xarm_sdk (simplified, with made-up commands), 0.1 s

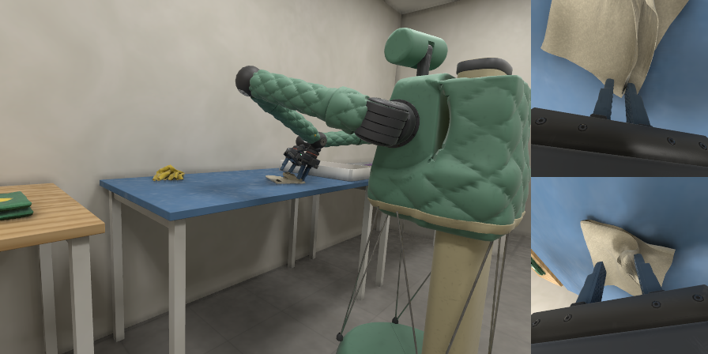R 743 -66 847, 4 62 -78, -20 -76 -62, 42. L 617 -49 828, 21 31 -93, -19 -92 -35, 18. Base. Camera -354 1129 1040, 72 -68 -14, -69 -73 4
right.set_servo_cartesian([742.7, -66.2, 847.1, -141.6, 5.7, -10.6])
right.set_gripper_position(324)
left.set_servo_cartesian([616.6, -48.8, 828.3, -159.4, -7.9, -14.7])
left.set_gripper_position(138)
base.move(0.0, 0.0, 0.0)

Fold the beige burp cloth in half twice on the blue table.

right.set_servo_cartesian([742.9, -67.5, 848.5, -141.6, 5.7, -10.6])
left.set_servo_cartesian([616.3, -49.0, 829.9, -159.5, -7.9, -14.7])
base.move(0.0, -0.1, 0.0)
